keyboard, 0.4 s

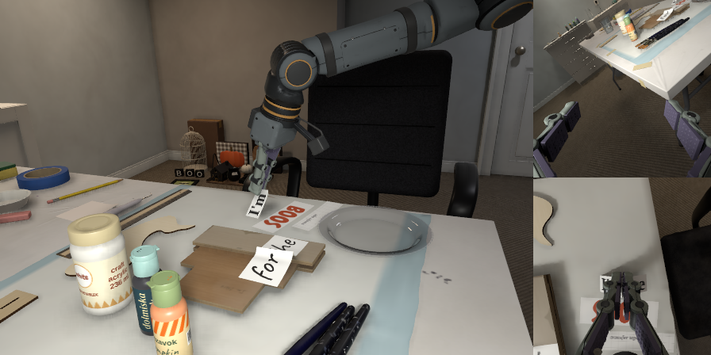R -25 249 682, -29 93 21, 57 0 82, 1. L 142 214 -65, -68 30 67, 72 43 54, 106. Camera 300, -1 33 94, 100 4 0

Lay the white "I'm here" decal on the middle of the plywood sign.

R> a10 r38 s80 i2 q5 l2 x1 L> d1
